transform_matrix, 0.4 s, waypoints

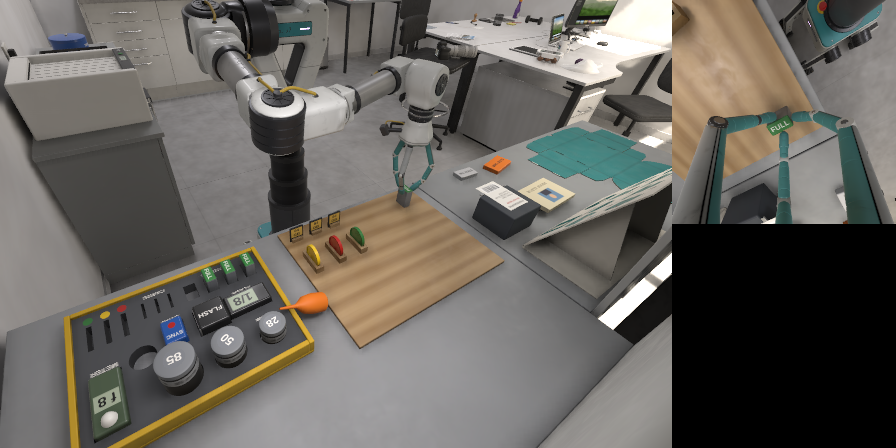R 416 173 63, 0 0 -100, -50 86 0, 28, tips 0 -20 199, 17 10 199, -18 10 199. Base. Camera 979 -419 598, -63 41 -65, 51 86 5
matrix: -0.865 -0.502 0.000 0.416 -0.502 0.865 0.000 0.173 0.000 0.000 -1.000 0.063; gripper: 0.028; thumb: 0.000 -0.020 0.199; index: 0.017 0.010 0.199; middle: -0.018 0.010 0.199
base: 0.000 0.000 0.000

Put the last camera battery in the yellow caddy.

matrix: -0.864 -0.503 0.002 0.416 -0.503 0.864 0.000 0.174 -0.002 -0.001 -1.000 0.058; gripper: 0.020; thumb: 0.000 -0.018 0.199; index: 0.014 0.008 0.199; middle: -0.013 0.007 0.199
